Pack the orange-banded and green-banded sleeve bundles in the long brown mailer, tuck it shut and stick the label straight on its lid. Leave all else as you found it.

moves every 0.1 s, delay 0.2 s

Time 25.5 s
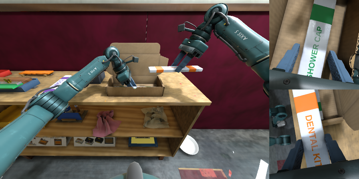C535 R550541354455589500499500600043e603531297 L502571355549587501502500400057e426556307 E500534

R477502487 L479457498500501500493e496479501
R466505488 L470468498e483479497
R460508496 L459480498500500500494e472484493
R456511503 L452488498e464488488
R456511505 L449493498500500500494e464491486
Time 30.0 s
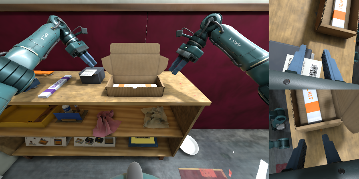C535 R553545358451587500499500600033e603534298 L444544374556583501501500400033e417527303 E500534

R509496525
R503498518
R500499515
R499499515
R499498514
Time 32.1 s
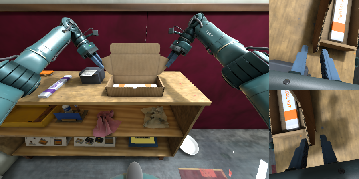C535 R545544376452588499499500600025e577525307 L459546374556583501501500400026e419530305 E500534

hold
R500500500500500501474 L500500500500500500474
R500500500 L500500500
hold
hold
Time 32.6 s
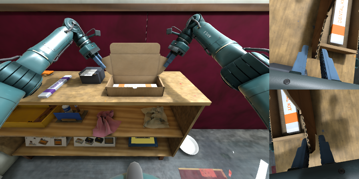C535 R544544376451587499499500600010e577525307 L460547374556583501501500400015e419530305 E500534

hold
hold
R500500499500502499500 L500500500500499500500
R500500498500508499500 L500500498500493500500
R500500496499514499500 L500500496500486500500
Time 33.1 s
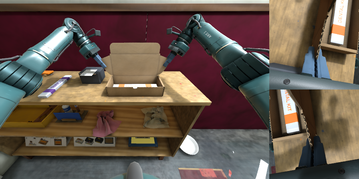C535 R544544376451587500500500600002e579526307 L460547374556583501501500400002e419530305 E500534

R500500494499516499500 L501500494500483500500
R500500494499517499500 L501500494501483500500
R499500494499517499500 L501500494501483500500
R499500494499517499500 L502500495500483499500
R499500495499518499500 L502500495500483499500
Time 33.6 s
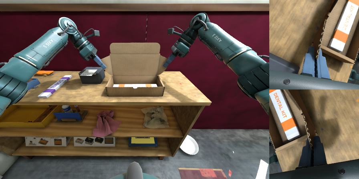C535 R544544373453587515529499596002e593531303 L460547371553583518531500405002e406536300 E500534

R498501495499518499500 L502500496501483500500
R498501495499518499500 L503500496501483500500
R498501495499517499500 L503500496501482499500
R497501495499517499500 L503501496501482499500
R497501496499517499500 L503501496502483499500
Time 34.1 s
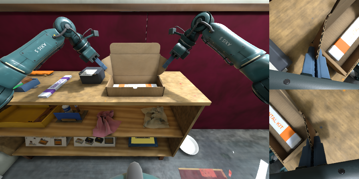C535 R543543371460586531559498581002e600533299 L461547369544583534561500421002e399537296 E500534

R497501496499518499500 L504501496502483499500
R497502496499518499500 L504501496502483499500
R496502496499517499500 L504501497502483499500
R496502496499517499500 L504501497503483499500
R496502496499517500500 L504501497503483499500
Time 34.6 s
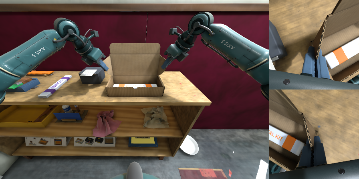C535 R540544368471585545582498557002e603532298 L463547366531582549583502445002e397536294 E500534

R496502496500518500500 L504502497504483499500
R496502496501517500500 L504502497504484498500
R496503496501517500500 L504502497505484498500
R496503496502517501500 L505502497506483498500
R496504496503516501500 L505503497507484498500
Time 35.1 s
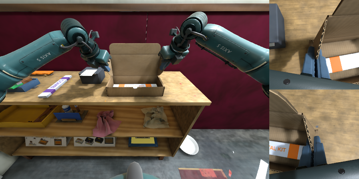C535 R538544366486581556596498528002e602531298 L466547364515578561596502474002e399535295 E500534

R496504495505516502500 L504504497508485497500
R496505495506514502500 L504505497509486497500
R497507495508512502500 L503506496512488497500
R498508494511509502500 L502507495514491497500
R500509494513506501500 L501508495516495498500
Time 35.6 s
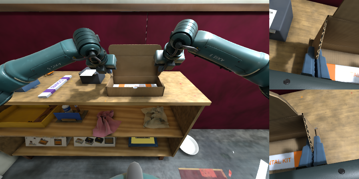C535 R536546364499571570600500501002e601531298 L469549362499567575600500501002e401536297 E500534

R501510494514503500500 L500509495517498499500
R502511495514500499500 L499509495517500500500
R503511495514498498500 L498509495516502501500
R504510496512495496500 L497509496514506503500e485510489
R504509497510493495500e513508489 L496507497512508504500
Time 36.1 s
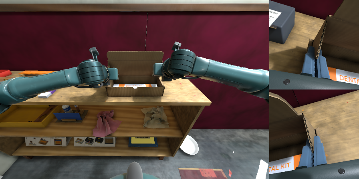C535 R535550360500546589600502499002e607537295 L469553359497540592600499503002e397543294 E500534

R504507499505496496500e510502492 L497505498507505503500
L499502499
R502503501
hold
R500500500500500500500
hold
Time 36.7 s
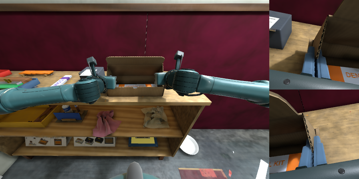C535 R536551359495535593600496506002e611539292 L468555358502529596600504497002e393544291 E500534

hold
hold
R500500501500500500512
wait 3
R500500499
R501501490498501500500
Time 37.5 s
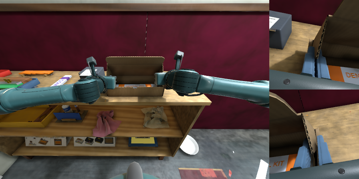C535 R536552359495536593600496506014e611539292 L468555358502529596600504496002e393544291 E500534

R502501480
R502500474499500499500
R502500473499500499500
R511498482494500500500
R522496493487500500500
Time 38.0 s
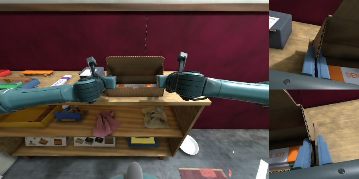C535 R537552350496537593600496506014e613539290 L468555358502529596600504496002e393544291 E500534

R522491497484498498500e516484481
R514487496486495497500
R499483493490491495500
R484479491494487494500
R476477490496485493500
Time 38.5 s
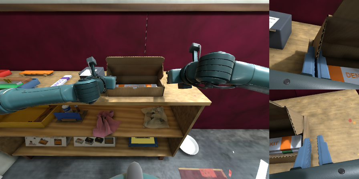C535 R545547346494557582599494511014e619532283 L468555358502529596600504496002e393544291 E500534

R476477490497485492500
R476477491497485492500
R475478493497484492500
R476479496497484493500
R477480500498484493500
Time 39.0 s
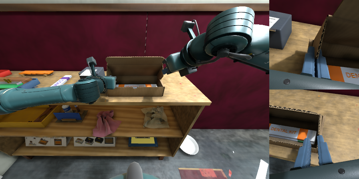C535 R532535340481565574590482539014e611524288 L468555358502529596600504496002e393544291 E500534

R478482503498484493500
R478484506498485492500
R479485510498485492500
R480485513498484493500
R481487516498484493500
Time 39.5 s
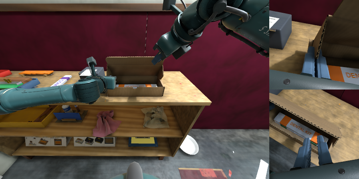C535 R520525341471572563571472564014e601517295 L468555358502529596600504496002e393544291 E500534

R481488519499484493500
R481489520499484493500
R482490520499484493500
R483493520499484492500
R484495520499484492516
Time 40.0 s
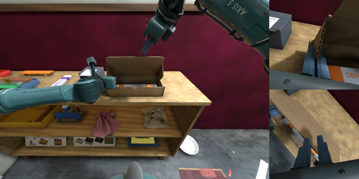C535 R510518351464579551544466583014e586514301 L468555358502529596600504496002e393544291 E500534

R485498519498484493500
R487502518498485493535
R489509516499485493500
R491516513499485493500
R495513508499490495500
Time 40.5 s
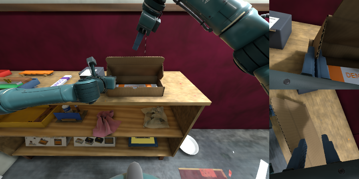C535 R502517362464586537512465593040e570511304 L468555358502529596600504496002e393544291 E500534

R498505503500496498500
hold
R501500500500500500500
hold
R500500500
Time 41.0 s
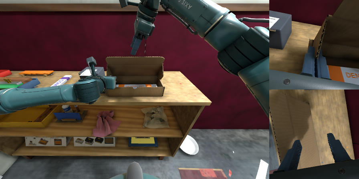C535 R500521364465588532498466594052e566512305 L468555358502529596600504496002e393544291 E500534

R500503495
R500507488
R501509484
R501509484499500500500
R501510485
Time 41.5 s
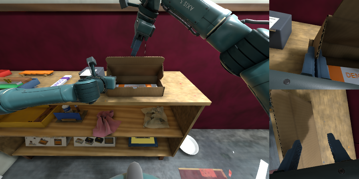C535 R500523361465588532498466594052e571514305 L468555358502529596600504496002e393544291 E500534

R501513486499500500503
R501517488499500499503
R501520491
R501523496
R501524501499499499496
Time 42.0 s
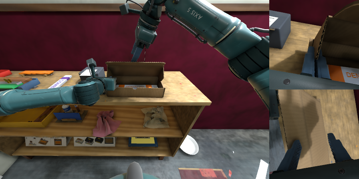C535 R500528354465588532499466594054e577518305 L468556358504528596600504495002e392545290 E500534

R501524505
R501523509500500499492
R501521509
R502518509500500498492
R501516507
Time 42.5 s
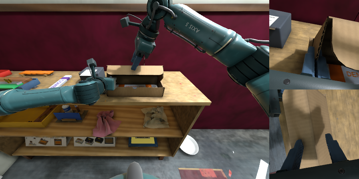C535 R500537354464588530499467594041e579522306 L468556359502529596600504496002e393545291 E500534

R501513507501501499500
R501509505
hold
hold
hold
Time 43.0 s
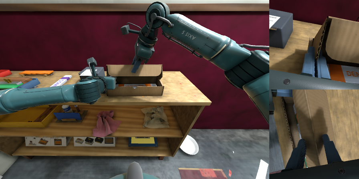C535 R500541356465588531498467594034e579524307 L467556359501530595600504498002e393545291 E500534

L502497499501502499511
hold
L501498499
hold
L500501496
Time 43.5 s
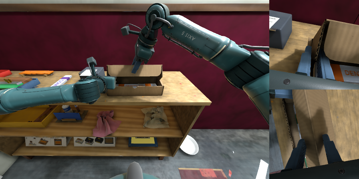C535 R500541356465588531498466594034e579524307 L468555359502529596600504496013e393544291 E500534

L501500485
L501500476
L501500472
L495499477497500500500
L483497488490499500500
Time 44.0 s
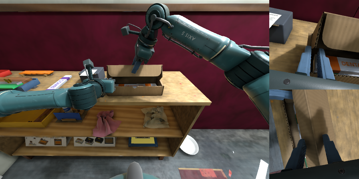C535 R500541356465588531498466594034e579524307 L468555349503529596600504496013e392545290 E500534

R500505502502500500500 L476495497486500502500
R501509500506500500500 L478496500488502505500e483485481
R501512498510500500500 L485497500492504508500
R501513497512501500500e516502495 L490498501496505511500
R501513496512501500500e515503495 L493499502498505514500
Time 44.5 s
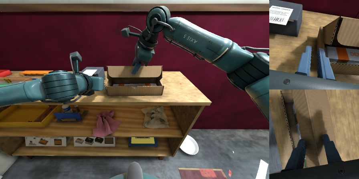C535 R500543355464585538498458591035e583526306 L458553346503546589599509492013e384539281 E500534

R501513496511500500500 L495500502500506515500
R501513497511500500500 L497500502501507515500
R501513498511500499500 L497500502502506515500
R501513498511500499500 L497500503502506516500
R501514498512501500500 L497500503502507516500
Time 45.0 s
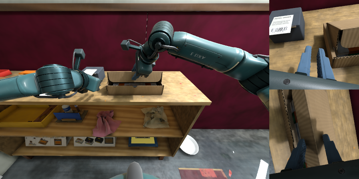C535 R500548353464574557499439579035e590528304 L456552346500547589591536481013e383537280 E500534

R501511499510501500500 L496499503502507516500
R501507500 L494500503502507516500
R501503501501500500500 L493499503502508516500
L492498503502508516500e495495491
L491498503502507516507e493495490
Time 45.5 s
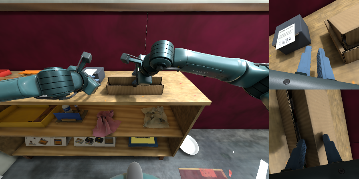C535 R501552351464565567499428570035e593530303 L453552348498543590572563471013e382536277 E500534

L489499504502507515500
L487499504502507515507
L485498505502507516500
L484497505502507516505
L483497505502507516500
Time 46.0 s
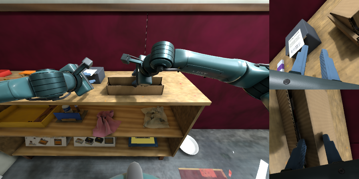C535 R501552352463565567499428570035e593531303 L446551350499539592545582466025e377535271 E500534

L482497505502507516505
L481497506502507516500
L481497506502507515505
L481497505502507516500
L484498504502506513500
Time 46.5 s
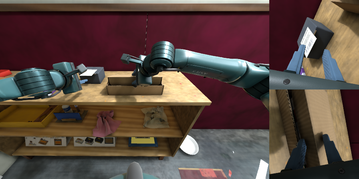C535 R501552352463565567499428570035e593531303 L436549353500535593513593465040e373536261 E500534

L492499503501503507500
L498500501
hold
hold
R500502502492500499500 L500507508
R500503502485500499500 L499513517
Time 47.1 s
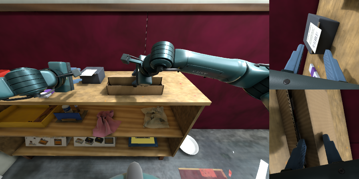C535 R501552352464565567499428570035e593531303 L432549354501534594500594466040e371537257 E500534

R500503503483500499500 L498514520
R500502501482500499500 L499510518500500500497e504499510
R499502500482500499500 L500506516e505495510
R499503499483500500503 L500502515500500500496e504497509
R499505497483500500500 L500500514
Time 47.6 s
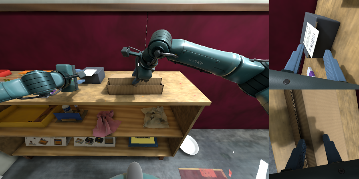C535 R501552352465581547499450586034e588529305 L431554362500534594500594466037e373537263 E500534

R499505497482500500504 L500501513
R499506496482499500500 L500501508
R499508496483499499507 L500500503
R499511494484500499500
R500512495485500500500
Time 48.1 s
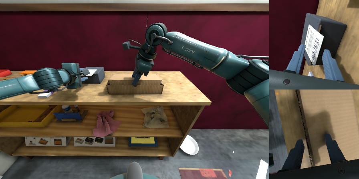C535 R501554351465592518498480598047e581530307 L431554368500534594500594466036e375537266 E500534

R500509497
R499504499497500500500
L500500500500500500464
hold
hold
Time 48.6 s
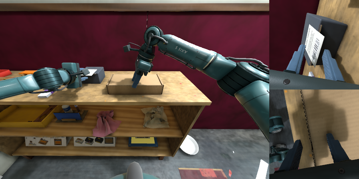C535 R501558349465594504499496600050e578531308 L431554368500534594500594466036e375537266 E500534

hold
hold
hold
hold
hold
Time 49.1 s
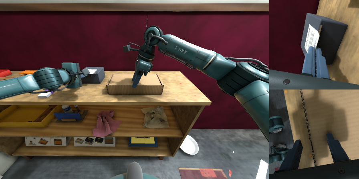C535 R501558349465594504499496600050e578531308 L431554369500534594500594466000e375537266 E500534

hold
hold
R502488504499499501495 L500491500
R504475511498499502480 L500482501
R508472521499500504500 L500476501
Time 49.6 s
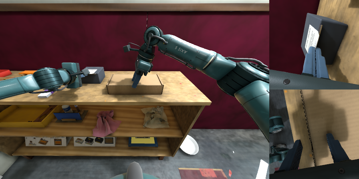C535 R501558349466594503498496600049e578531308 L431554369500534594499594466000e375536266 E500534

R512480530499500505479 L500477502
R514483534499500506500 L501477502
R513484534499500506479 L502479501
R511485530499500505500 L508485499
R509488525499500504500 L514493498
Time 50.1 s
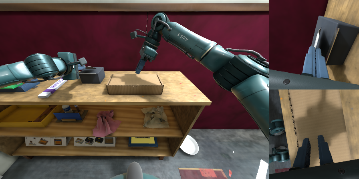C535 R507545364457590500498499600010e570525309 L431541369501534594500594466000e376532267 E500534

R508490522500500504500 L519495496
R505494513 L529499494e512491517
R502498504500501501500 L542503491500499500500e518489525
R501500502 L548505490e523490530
L548505489e527491531
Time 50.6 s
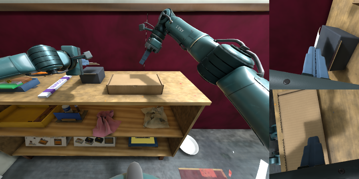C535 R511540374452588499498500600000e558521308 L443538367500534594500594466000e382529276 E500534

L548504489e530490530
L548505489e534492530
L547505490e538492529
L547505490e540492527
L548505490500499500500e543492525
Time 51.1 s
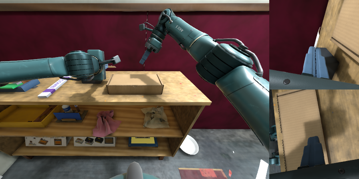C535 R511539374451587499499500600000e557520308 L470541361500534594500594466000e399524292 E500534

L547505489
L547504489
L546504490
L529503494
L510501498
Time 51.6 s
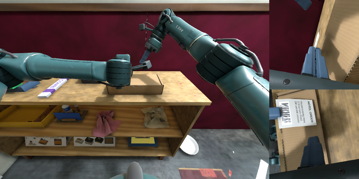C535 R511539374451587499499500600000e557520308 L496543356498534594500594466000e424521304 E500534

hold
hold
R495507499 L501508499500500500500
R490514497 L501515499500499500500
R488517496 L501516499
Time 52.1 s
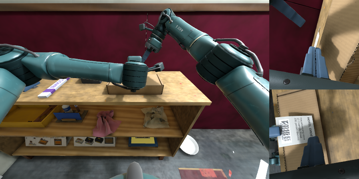C535 R511540374451587499499500600000e558521309 L501544355498534594501594466000e427521305 E500534

R488517496 L500514499
R488517496 L500512498
R488517497 L500512498
R488516497500501500500 L500512498e502502501
R489515496 L500511498e502497500
